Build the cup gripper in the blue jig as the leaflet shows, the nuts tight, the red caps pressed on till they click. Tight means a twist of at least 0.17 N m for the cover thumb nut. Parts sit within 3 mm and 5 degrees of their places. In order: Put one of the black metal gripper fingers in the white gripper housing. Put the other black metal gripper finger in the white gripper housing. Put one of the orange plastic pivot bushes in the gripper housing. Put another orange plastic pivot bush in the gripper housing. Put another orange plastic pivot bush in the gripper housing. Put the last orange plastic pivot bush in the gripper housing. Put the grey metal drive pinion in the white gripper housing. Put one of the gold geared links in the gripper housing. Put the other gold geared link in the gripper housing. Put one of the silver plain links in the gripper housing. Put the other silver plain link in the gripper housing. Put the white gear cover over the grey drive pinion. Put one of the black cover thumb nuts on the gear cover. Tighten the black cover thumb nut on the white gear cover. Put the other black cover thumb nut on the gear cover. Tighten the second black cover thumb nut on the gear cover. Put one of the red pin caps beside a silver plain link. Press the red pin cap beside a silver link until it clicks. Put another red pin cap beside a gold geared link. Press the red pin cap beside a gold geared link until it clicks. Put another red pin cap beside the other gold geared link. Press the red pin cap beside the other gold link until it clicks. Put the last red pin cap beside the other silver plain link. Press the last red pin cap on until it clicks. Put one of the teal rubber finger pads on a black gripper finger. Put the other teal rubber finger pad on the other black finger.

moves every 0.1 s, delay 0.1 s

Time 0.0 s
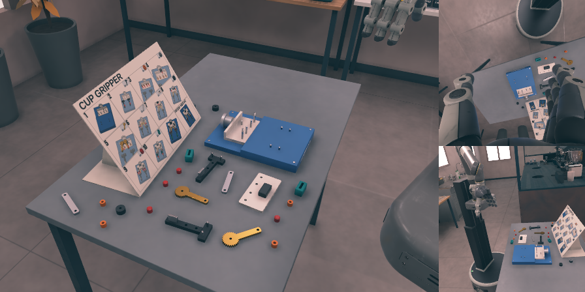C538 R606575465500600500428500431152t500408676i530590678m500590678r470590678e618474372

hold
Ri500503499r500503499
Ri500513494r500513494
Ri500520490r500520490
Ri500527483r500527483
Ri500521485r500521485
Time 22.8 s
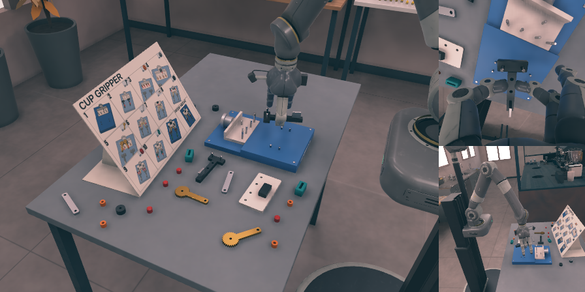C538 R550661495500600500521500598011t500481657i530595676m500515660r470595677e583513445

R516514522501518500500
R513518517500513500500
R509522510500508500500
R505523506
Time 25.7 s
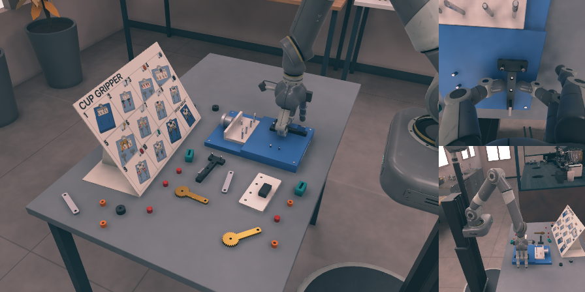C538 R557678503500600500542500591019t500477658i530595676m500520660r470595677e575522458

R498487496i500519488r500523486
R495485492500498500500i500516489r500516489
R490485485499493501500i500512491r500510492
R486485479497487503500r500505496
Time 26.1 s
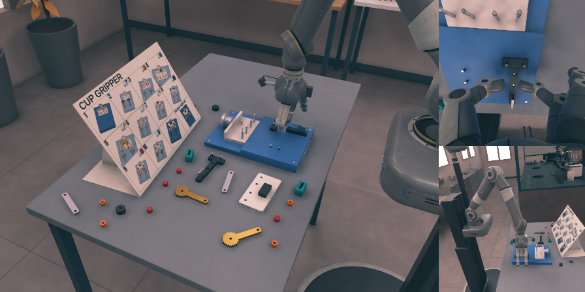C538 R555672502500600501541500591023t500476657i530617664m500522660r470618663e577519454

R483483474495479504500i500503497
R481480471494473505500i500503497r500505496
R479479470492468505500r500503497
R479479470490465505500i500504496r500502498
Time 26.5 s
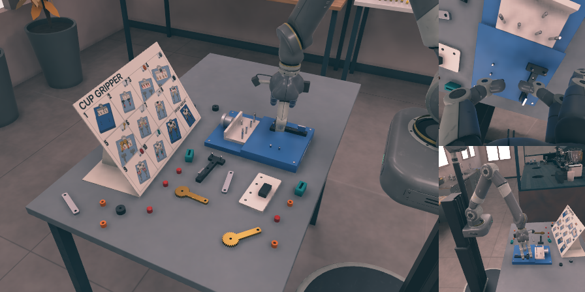C538 R548664490495600494512507599023t500476658i530622660m500522660r470623659e584513450

R479480471488464504500r500503497
R478480471488464502500i500504496
R477481470488463500500
R477482469487463499500
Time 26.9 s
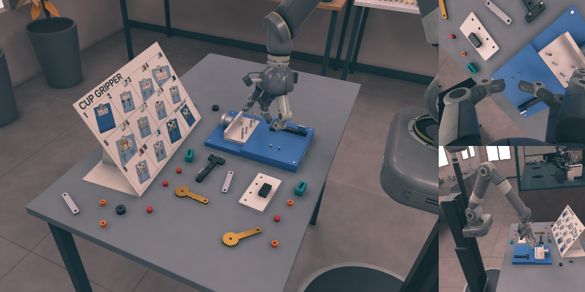C538 R539655476498597476458521589023t500476658i530622660m500522660r470622659e588512451

R476483468488464497500
R475486467489466496500
R475491466491470495500
R477498468493474495500
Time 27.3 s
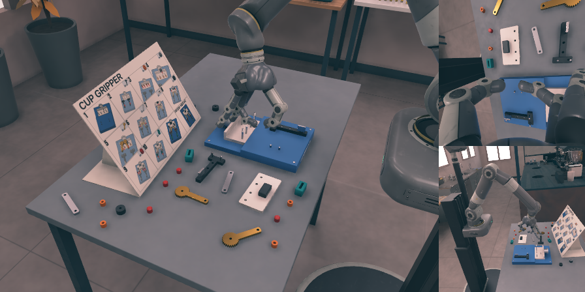C538 R528647460521591465418536544023t500476658i530622660m500522660r470622659e577518452

R483508476494481496500
R489516484496487497500
R494517492498493499500
R498514497
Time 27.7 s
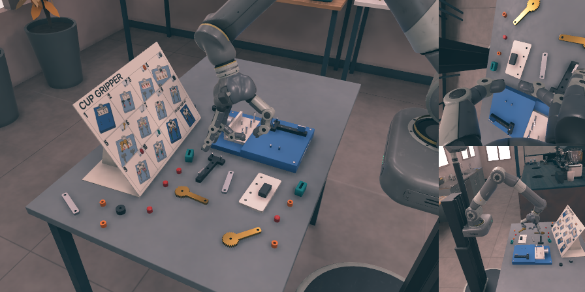C538 R522650451535587466412543520023t500476658i530622660m500522660r470622659e569524452

R500507500500500500500
hold
hold
hold
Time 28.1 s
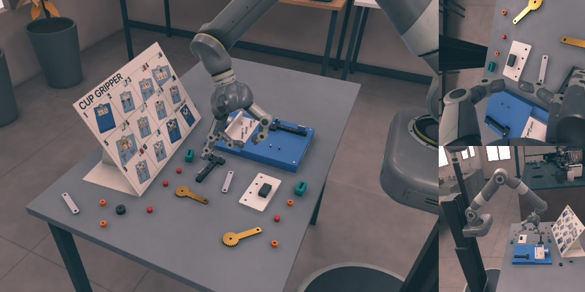C538 R522654450536587466412544517023t500476658i530622660m500522660r470622659e566527453

R500503500
R499508500
R499514500
R499519500
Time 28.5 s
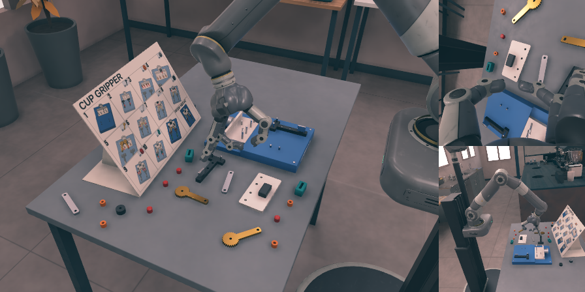C538 R522656450536587466412544518023t500476658i530622660m500522660r470622659e566528453

R500523500
R500522500
R500516500
R500510500
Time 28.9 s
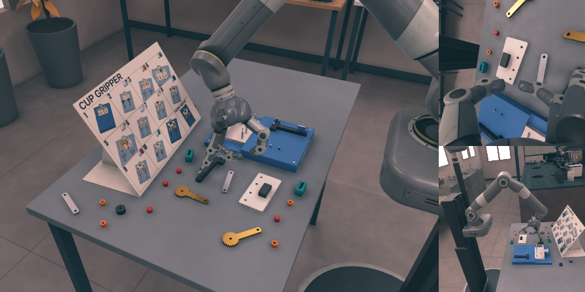C538 R521666450537587466412544517023t500476658i530622660m500522660r470622659e561534456

R500507500
R500506500i500502498
Ri500505496
Rr500503497
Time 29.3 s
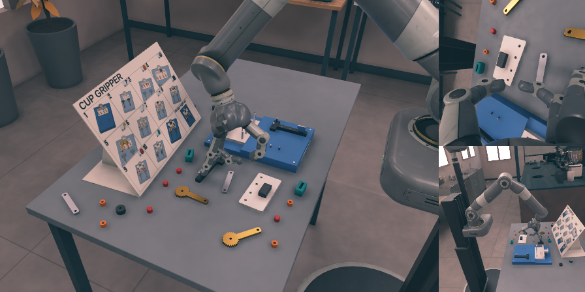C538 R521668450536587466412543518023t500476658i530622660m500522660r470622659e560535456

Ri500503497
Rr500503497
Ri500501499r500503496
hold
R502501500r500504496
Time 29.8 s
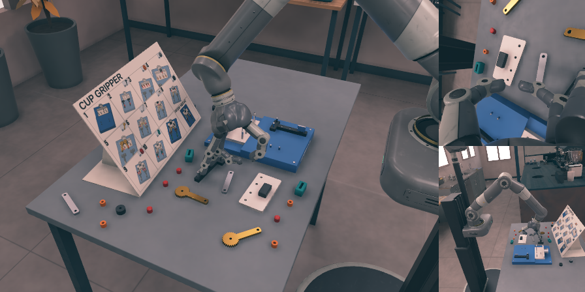C538 R521668450536587466411543518023t500476658i530624657m500522660r470622659e560534456

R505501501r500505495
R508500502
R511500503r500504495
R513500503
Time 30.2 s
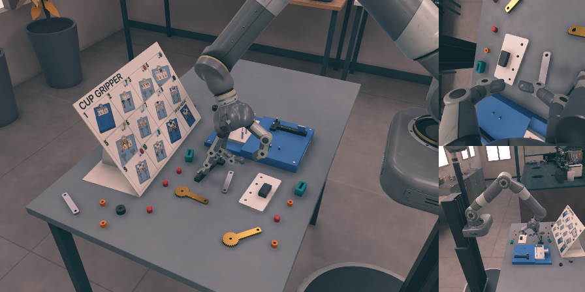C538 R524668451536587467411543518023t500476658i530625657m500522660r470624658e561534456

R514500503r500504495
R513500503r500503496
R510500502r500502498
R507500501r500498502
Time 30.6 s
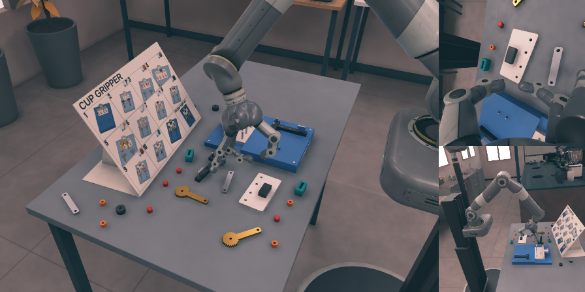C538 R530669452536587466412543517023t500476658i530625657m500522660r470623658e564532457

R505500501
Rr500499500
R500499501r500500499
R500496500r500506494
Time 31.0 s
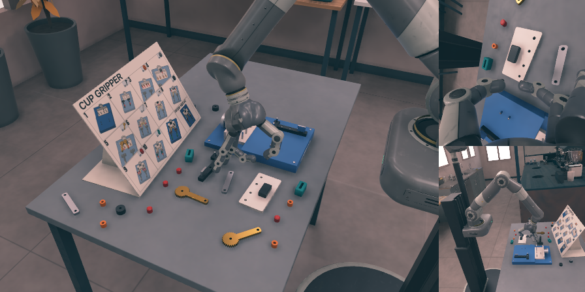C538 R531668452536587466412543517023t500476658i530625657m500522660r470619662e565531457

R500491500r500508492
R500487500r500507493
R500487500r500503497
R500493500
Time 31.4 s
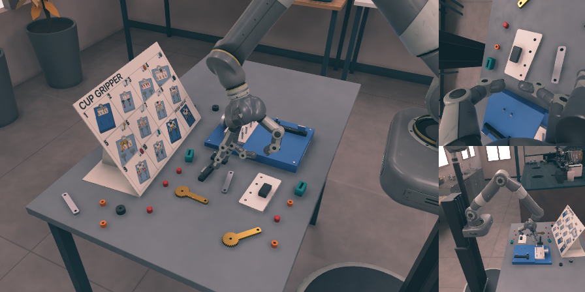C538 R531664453536587466412543518023t500476658i530625657m500522660r470620661e566529456

Rr500503497
R500500500r500503497
Rr500503497
R500498500r500503497
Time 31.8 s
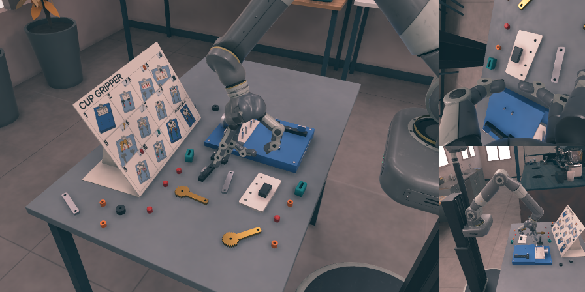C538 R531663452536587466412544518023t500476658i530625657m500522660r470617663e567528456

R499495500
R496490499r500505496
R490483498
R486479497
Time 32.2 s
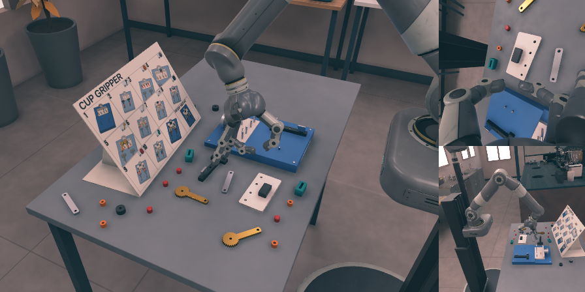C538 R530660452536587466412544518023t500476658i530625657m500522660r470617663e568527455

R486481497r500505496
R488487497r500505496
R492496498
R496503499
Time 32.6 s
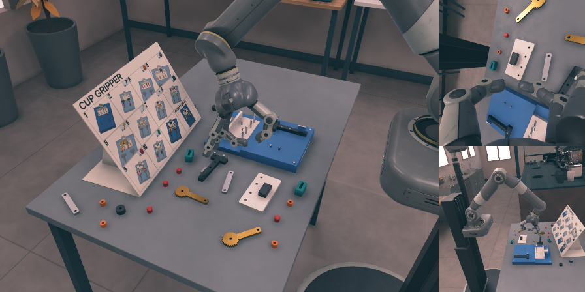C538 R524653451536587466412543518023t500476658i530625657m500522660r470624658e568525453

hold
Rr500502498
hold
hold
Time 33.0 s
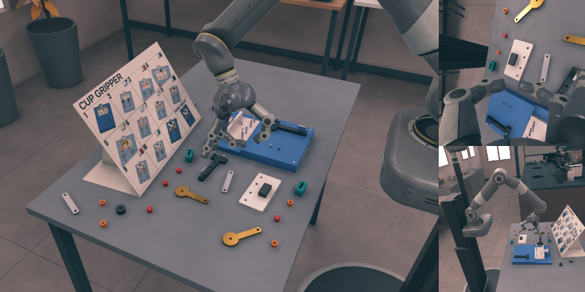C538 R524654451536587466412544518023t500476658i530625657m500522660r470623659e567526453

R500503501
R500508501r500503497
R500514501
R499519501
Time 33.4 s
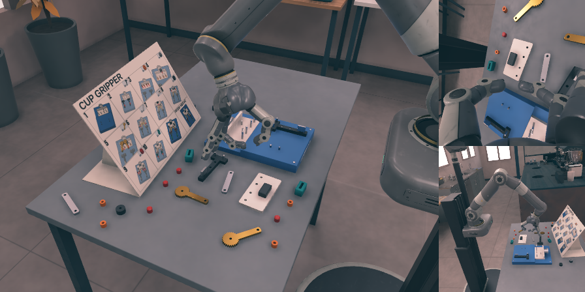C538 R524656451536587466412544518023t500476658i530625657m500522660r470623659e567527453

R499522501
R500522500
R500516500
R500510500
